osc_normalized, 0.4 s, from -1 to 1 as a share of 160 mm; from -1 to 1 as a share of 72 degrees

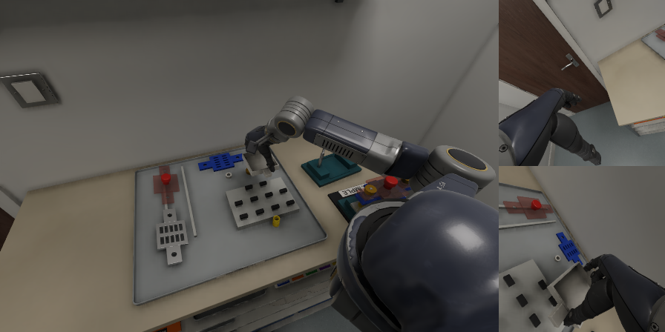R 511 -366 136, 2 -14 -99, 99 10 1, 63, tips 15 -7 125, 15 97 126, 6 45 63, -10 42 56, -22 42 51. L 368 451 346, 0 0 -100, -100 0 0, 96, tips 15 12 123, 21 -106 124, 4 -106 125, -13 -107 122, -28 -104 102. Base. Head -34 44. Camera 100 -46 606, 59 -41 -70, -57 -83 0

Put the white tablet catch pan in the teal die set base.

[-0.156, -0.522, 0.154, -0.004, 0.003, 0.022, 0.01, 0.000, 0.000, 0.000, 0.000, 0.000, 0.000, 0.000, 0.000, 0.000, 0.000, 0.000, 0.000, 0.000, 0.000, 0.000, 0.000, -0.002, 0.001, 0.000, 0.000, 0.000, -1.00, 0.000, 0.000, 0.000, 0.000, 0.000, 0.000, 0.000, 0.000, 0.000, 0.000, 0.000, 0.000, 0.000, 0.000, 0.000, 0.000, 0.000, 0.000, 0.000, 0.000]
